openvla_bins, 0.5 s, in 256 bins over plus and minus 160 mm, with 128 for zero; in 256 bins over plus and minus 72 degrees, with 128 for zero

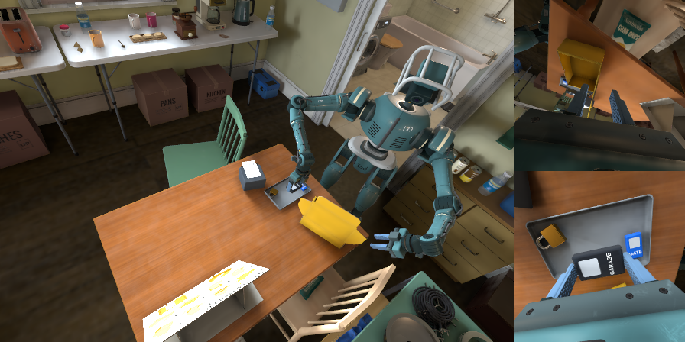R 204 80 1394, -16 64 75, 76 -41 50, 81. L 497 294 1084, -56 16 81, -58 62 -52, 40. Base. Camera 1147, 16 -63 -76

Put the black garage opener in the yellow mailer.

176 152 77 122 154 158 176 128 128 128 128 128 128 93 128 128 128
